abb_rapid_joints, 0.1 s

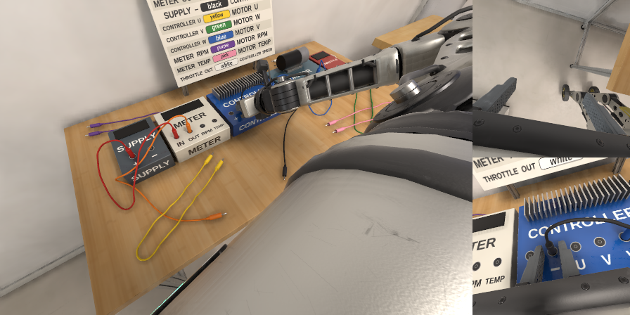R joints 25 87 -58 121 9 -42 86, 441 -401 75, 76 -13 -64, -17 -99 0, 25. L joints -25 66 51 127 83 -111 11, 294 429 216, 20 -3 -98, -15 -99 0, 110. Torso joints 477. Base. Head -43 54. Camera 94 -49 480, 43 -39 -81, -68 -74 0
T_ROB_R: MoveAbsJ [24.7,86.7,-58.4,121.2,9.5,-42.1,86.5], vmax, fine, tool0;
T_ROB_R: g_MoveTo 24.6;
T_ROB_L: MoveAbsJ [-24.8,66.1,51.5,126.6,83.4,-110.9,10.6], vmax, fine, tool0;
T_ROB_L: g_MoveTo 110.0;
Set_torso [477.0];
Set_base [0.0,0.0,0.0];
Set_head [-42.7,54.4];

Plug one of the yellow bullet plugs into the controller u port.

T_ROB_R: MoveAbsJ [24.5,89.5,-58.1,124.4,9.7,-42.7,87.8], vmax, fine, tool0;
T_ROB_L: MoveAbsJ [-24.8,66.0,51.6,126.7,83.4,-110.9,10.6], vmax, fine, tool0;
